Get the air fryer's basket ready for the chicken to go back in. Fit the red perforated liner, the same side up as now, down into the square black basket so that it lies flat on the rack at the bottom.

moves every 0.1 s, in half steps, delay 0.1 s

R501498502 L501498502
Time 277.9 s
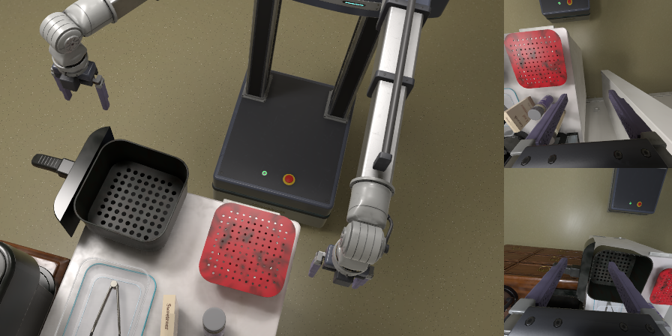C565 R429780419500600500597500476080e447717437 L568780319500600500597500476080e574717343

R503498505 L497498505502500506500
R509498512 L490496511504500515500
R516498521 L484494517507500525500
R520498530 L479490522508500531500
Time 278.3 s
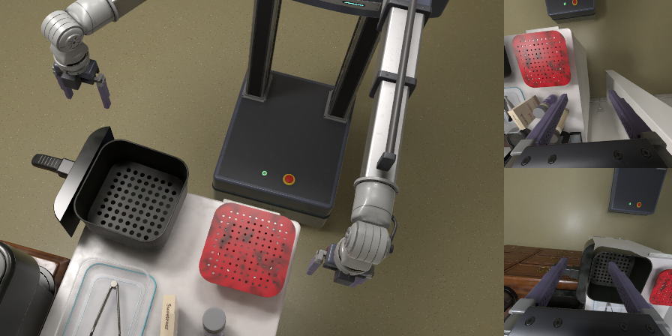C565 R430780421500600500597500476080e448717438 L566779320493600502597507476080e575717344

R521498534 L475484525509500535500
R523498533 L476478527510500537500
R523498531 L478470526510500539500
R521498532 L479466524510500539500
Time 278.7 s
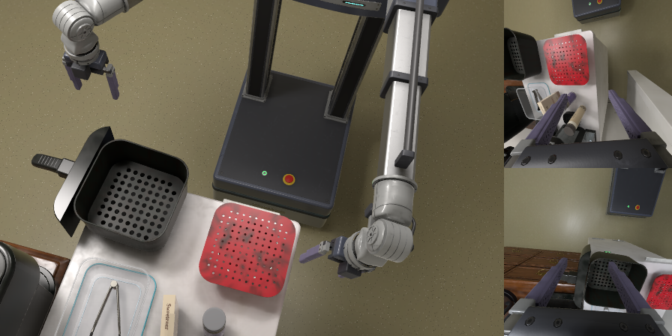C565 R435780427500600500597500476080e452717444 L561776325468594508592533477080e584717345

R521498532 L481460523510500539500
R521498532 L485456522510500537500
R521498532 L487450522510500537500
R521498532 L491446521510500537500
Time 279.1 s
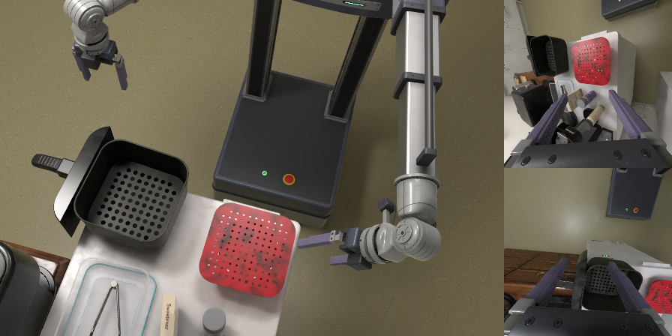C565 R439780434500600500597500476080e457717450 L557768330444582514579558480080e594717346

R523498531 L493442520510500537500
R523498531 L499436519510500537500
R521498532 L503432518510500539500
R521498532 L506430517510500537500
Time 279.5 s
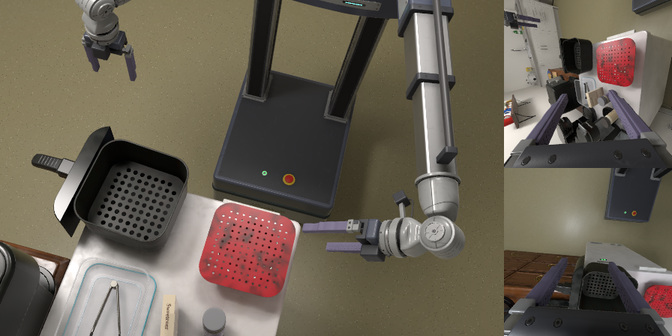C565 R443780441500600500597500476080e461717457 L556756334424562519561578485080e603717347

R521498532 L510426516510500537500
R521498532 L516422514510500539500
R521498534 L520420513510500539500
R523498531 L526418512510500537500
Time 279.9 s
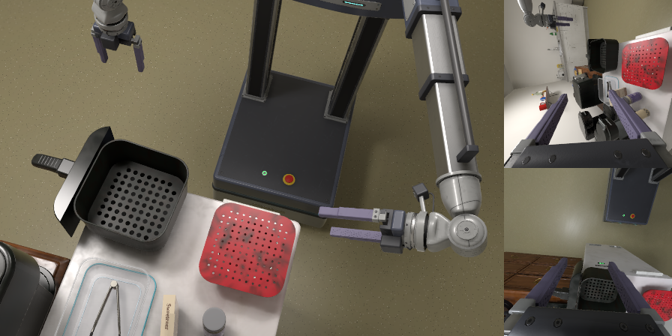C565 R447780447500600500597500476080e466717463 L558741337410538522537592491080e613717348

R520498528 L525426510509500533500
R514498521 L522440507507500527500
R508498514 L514462505504500515500
hold
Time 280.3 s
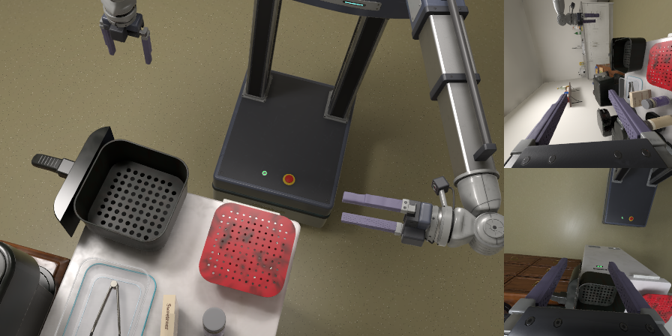C565 R451780452500600500597500476080e470717468 L563729339405519523518598496080e621717349

L502494501501500502500
hold
hold
hold
hold
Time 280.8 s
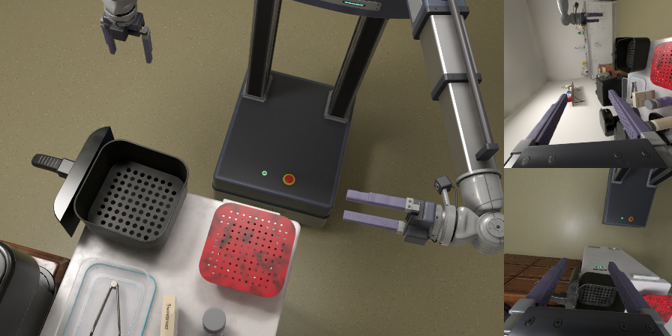C565 R451780453500600500597500476080e470717469 L563727339404516523515599496080e622717350

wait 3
R500502500 L498502501
R501510502e500510500 L498508501e500510500
R501518502e500518500 L501516502e500518500
R500524500e500526500 L502524501e500526500
R500530500e500532500 L502530499e500532500
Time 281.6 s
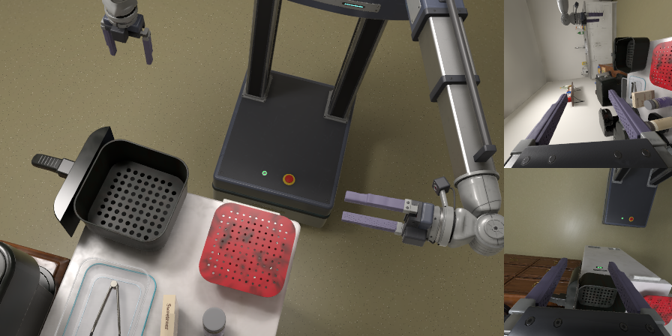C565 R451782453500600500597500476080e470719469 L563729339404516523515599496080e622719350

R500538500e500538500 L500536500e499538498
R500544500e500544500 L500544500e500544500
R500550500e500546500 L501550502e498546501
R501556502e500546500 L500554500e498546501
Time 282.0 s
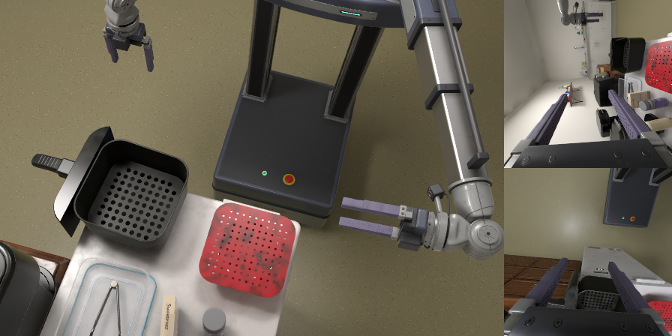C565 R451788453500600500597500476080e470727469 L563735339404515523515599496080e622727350

R501558502e500544500 L500554500e498544501
R500558500e500546500 L500552500e498546501
R500558500e500544500 L501550502e500544500
R502556499e500544500 L501548502e500544500
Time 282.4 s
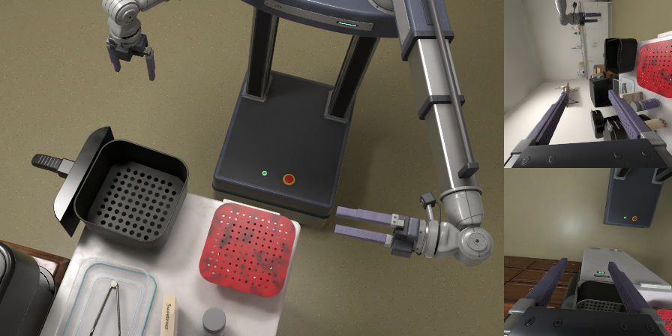C565 R451800453500600500597500476080e470737469 L563748339404517523517599496080e622737349

R502556499e502544499 L500546500e500544500
R500556500e500544500 L500546500e499544498
R501558502e500546500 L500550500e500546500
R501558502e501544502 L501550502e500544500
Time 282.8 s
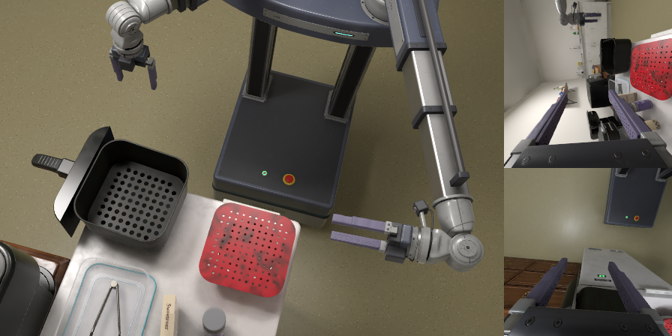C565 R451810453500600500597500476080e470747469 L563758339404517523516599496080e622747350

R500556500e500544500 L501546502e500544500
R500556500e500544500 L500546500e500544500
R500556500e500546500 L500548500e499546498
R500558500e500544500 L500550500e499544498
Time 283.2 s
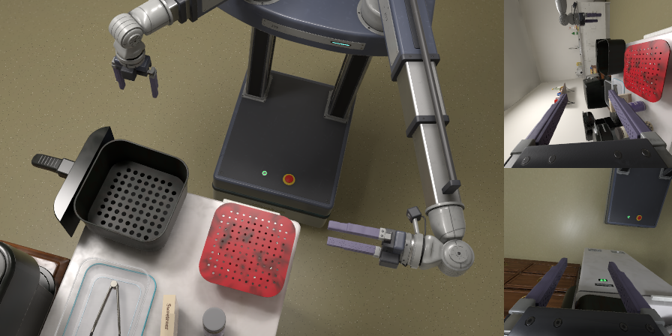C565 R451820453500600500597500476080e470757469 L563768339404517523516599496080e622757350

R500558500e500546500 L501550502e500546500
R501558502e500546500 L500550500e500546500
R501556502e500546500 L502546499e499546498
R500556500e500546500 L502546499e499546498
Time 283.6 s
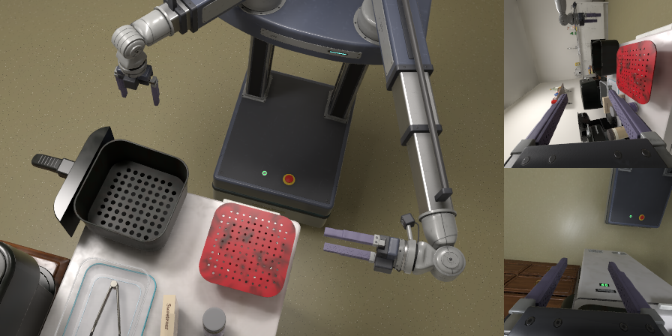C565 R451830453500600500597500476080e470767469 L563778339404517523517598496080e621767350

R500556500e500546500 L501548502e500546500
R500560500e500546500 L501552502e498546501
R500558500e500546500 L500550500e500546500
R500556500e500544500 L500546500e499544498
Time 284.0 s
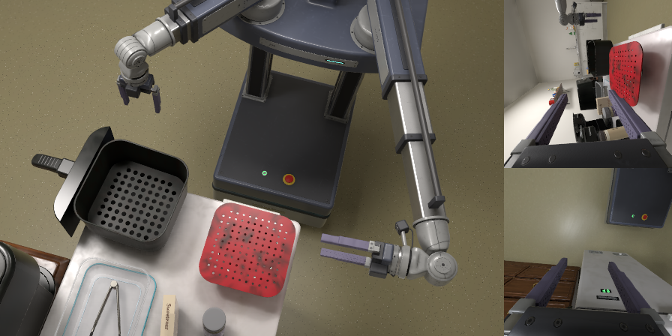C565 R451838453500600500597500476080e470777469 L563787339404517523517599496080e622777350

R500558500e500544500 L500548500e500544500
R501558502e500546500 L501550502e500546500
R501558502e500546500 L500550500e500546500
R500556500e500546500 L500548500e499546498
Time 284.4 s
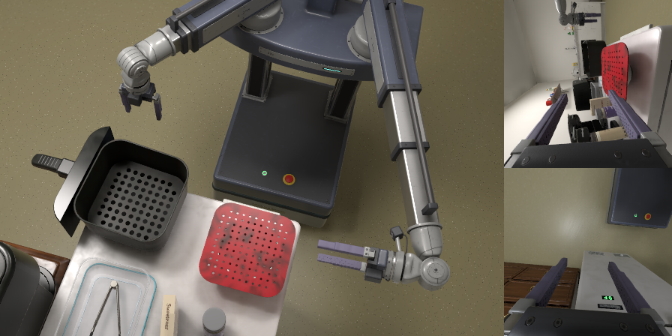C565 R451848453500600500597500476080e470787469 L563797339404517523517598496080e622787350

R500556500e500546500 L500548500e499546498
R500558500e500546500 L501548502e500546500
R500556500e500546500 L501548502e500546500
R500554500e500546500 L500546500e499546498
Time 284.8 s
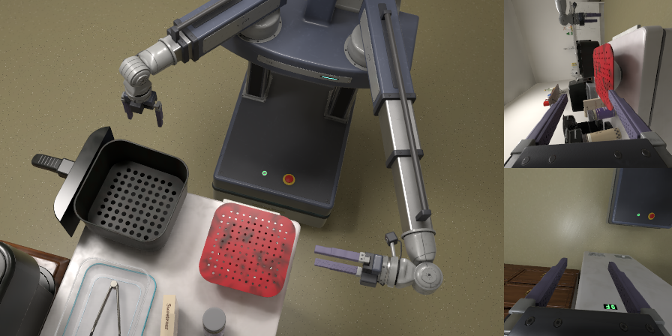C565 R451860453500600500597500476080e470797469 L563808339404517523517599496080e622797350

R500550500e500544500 L500542500e501544498
R500542500e500544500 L500534500e501544498
R501532502e500534500 L502528499e502534499
R501520502e502522501 L502518499e502522499
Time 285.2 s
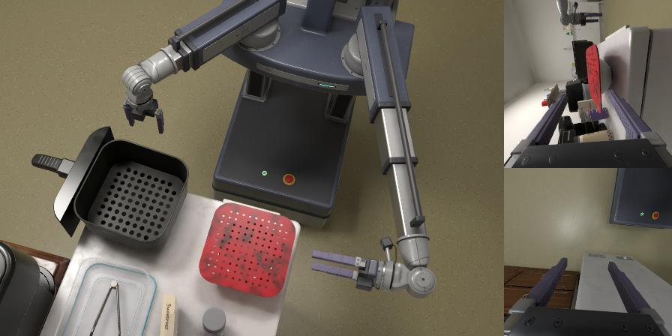C565 R451869453500600500597500476080e470807469 L563817339404516523515599496080e622807350

R500510500e500512500 L501510502e500512500
R500504500e500506500 L501504502e500506500
hold
L500498500
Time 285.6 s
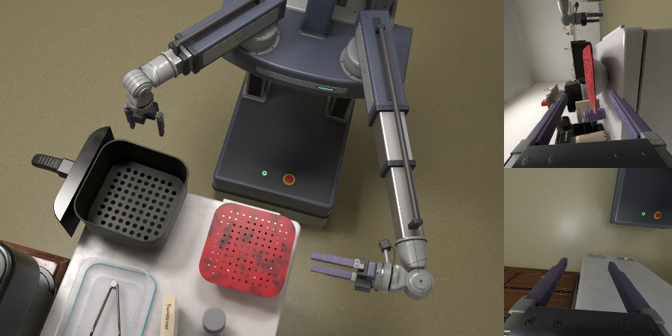C565 R451873453500600500597500476080e470810469 L563820339404516523515599496080e622810350

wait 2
L473498507
L446498514
L429498521
L431498520
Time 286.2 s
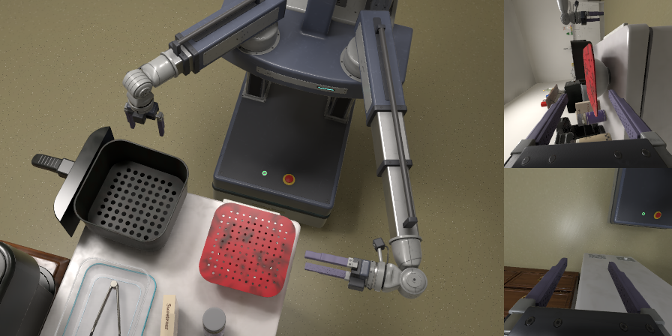C565 R451873453500600500597500476080e470810469 L558820340404516524515599496080e617810351

L444498515
L463498510
L481498505
hold
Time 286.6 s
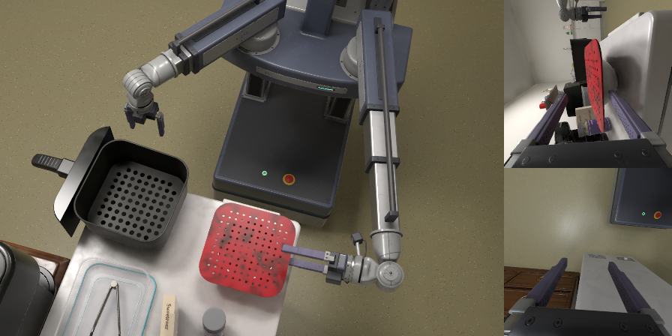C565 R451873453500600500597500476080e470810469 L547820343404516524515599496080e607810354

hold
L502498499500502500460
L502498499500502500460
L500498500500500500460
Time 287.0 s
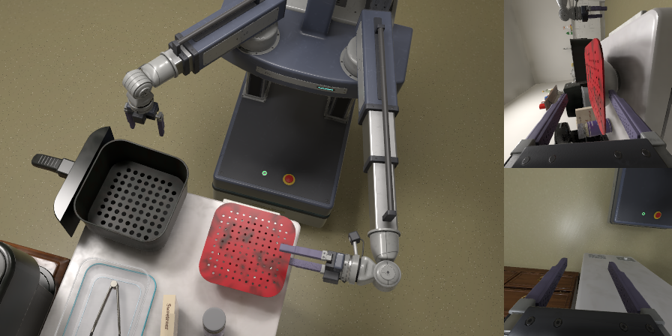C565 R451873453500600500597500476080e470810469 L545820344404516524515599496080e606810354

L501498502500500500460
L501498502500500500460
L500498500500500500460
L500498500500500500460
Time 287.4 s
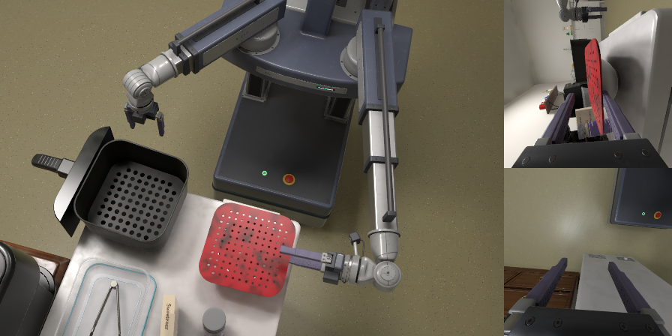C565 R451873453500600500597500476080e470810469 L545820344404516524515599496048e606810354

L500498500500500500461
hold
hold
hold
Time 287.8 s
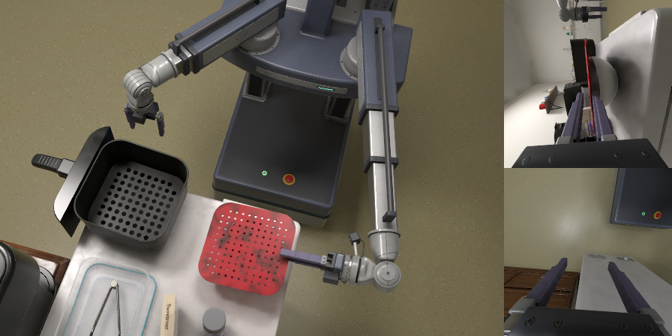C565 R451873453500600500597500476080e470810469 L545820344404516524515599496012e606810354

hold
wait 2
R500496500 L501496502
R500488500e500490500 L501488502e501490502
R502478499e500478500 L500476500e500478500
